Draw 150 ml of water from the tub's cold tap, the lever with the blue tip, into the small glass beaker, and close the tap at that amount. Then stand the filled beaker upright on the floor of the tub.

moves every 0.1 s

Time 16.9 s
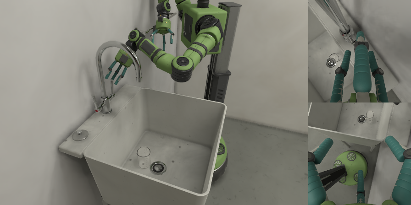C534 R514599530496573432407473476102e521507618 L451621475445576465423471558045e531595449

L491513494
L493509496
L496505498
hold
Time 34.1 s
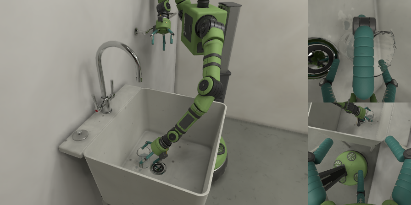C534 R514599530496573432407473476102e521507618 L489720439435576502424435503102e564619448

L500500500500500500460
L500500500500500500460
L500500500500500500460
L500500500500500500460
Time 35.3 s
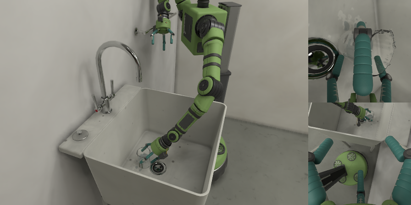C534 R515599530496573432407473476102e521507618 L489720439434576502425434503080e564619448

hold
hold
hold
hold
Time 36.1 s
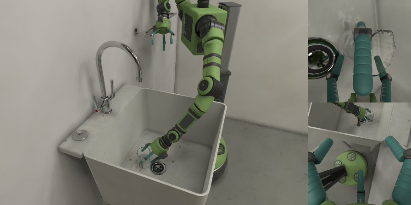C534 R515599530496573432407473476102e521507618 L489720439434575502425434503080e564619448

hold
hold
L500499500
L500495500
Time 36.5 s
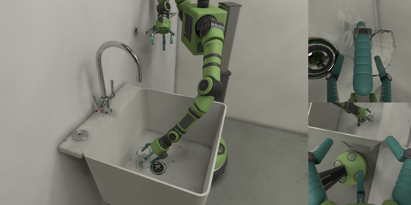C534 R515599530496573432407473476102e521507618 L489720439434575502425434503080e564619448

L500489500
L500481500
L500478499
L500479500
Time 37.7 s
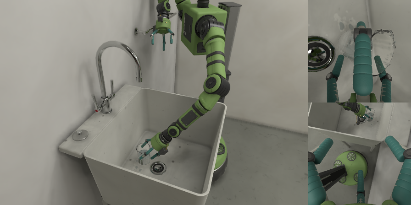C534 R514599530496573432407473476102e521507618 L489712439435576502424435503080e569614444

L495490490500497500500
L492488484500496500500
L489489477500495500500
L487493471500494500500
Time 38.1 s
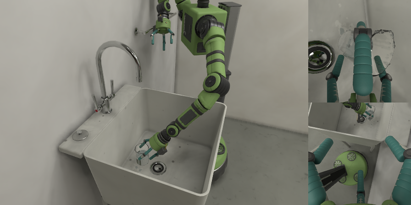C534 R514599530496573432407473476102e521507618 L487710436435576500424435501080e567611443

L486501469500493500500
L487510469500492500500
L489518475500493500500
L491522480500494500500
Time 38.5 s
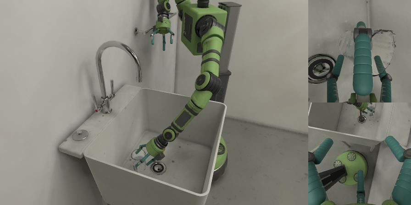C534 R514599530496573432407473476102e521507618 L483712426435576495424435494080e558611444

L493522487
L495521492
L497517496499499500500
L499513498
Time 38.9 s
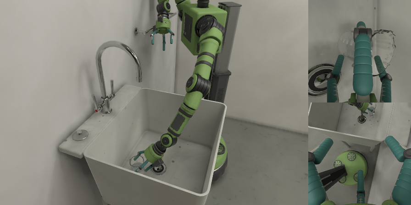C534 R514599530496573432407473476102e521507618 L481719423435576493424435492080e550618451

L499509499
L501506500
L501504501
L501504501
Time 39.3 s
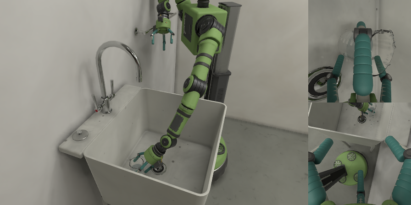C534 R515598530496573432407473476102e521507618 L481720422435576492425434492080e548621454

hold
hold
hold
hold
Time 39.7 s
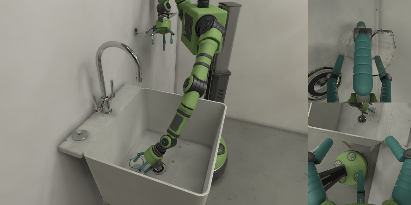C534 R515599530496573432407473476102e521507618 L481720422435575492425434492081e548621455

L501503502500500500521
L501501502
hold
L501498500
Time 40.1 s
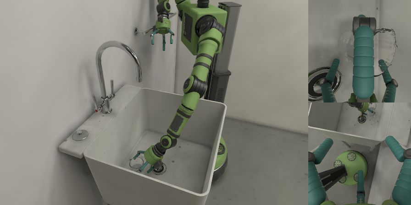C534 R514599530496573432407473476102e521507618 L481721422435575492425434492102e548621454

L504497500
L506494500
L511487500
L516480502
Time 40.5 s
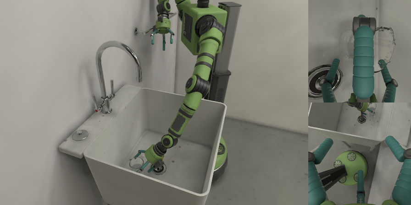C534 R514599530496573432407473476102e521507618 L483719423435576492425434492102e551618451

L520469502501500500500
L522461504
L521456504
L519456504500501500500
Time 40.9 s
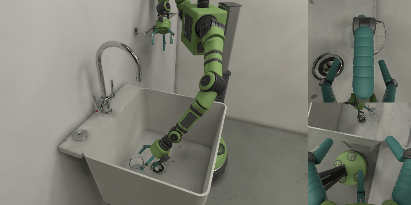C534 R515599530496573432407473476102e521507618 L490710423435576492425435490102e566610442

L513463502
L508472501
L503483501
hold
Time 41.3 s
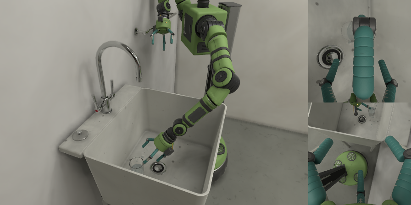C534 R515599530496573432407473476102e521507618 L493700424435576492425435491102e576605439

hold
hold
hold
hold
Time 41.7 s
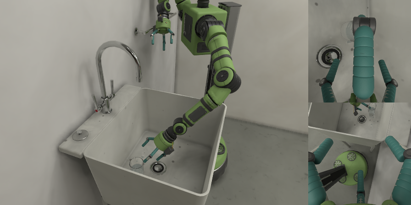C534 R515599530496573432407473476102e521507618 L493699424435576493425435491102e577604439

hold
hold
hold
hold
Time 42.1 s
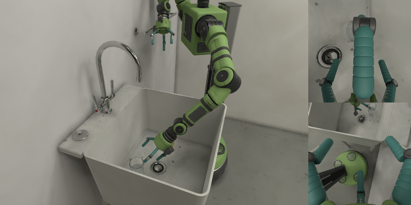C534 R514599530496573432407473476102e521507618 L493699424435576493425435491102e577604439

hold
hold
hold
L500500500
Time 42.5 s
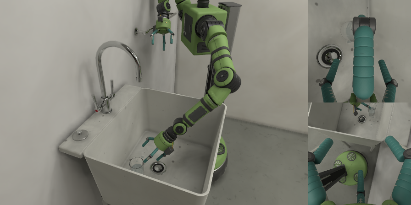C534 R514599530496573432407473476102e521507618 L493699424435576493425435491102e577604439

hold
hold
hold
hold
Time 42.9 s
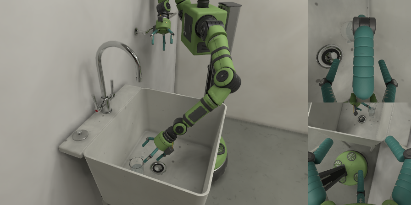C534 R514599530496573432407473476102e521507618 L493699424435576493425435491102e577604439

done
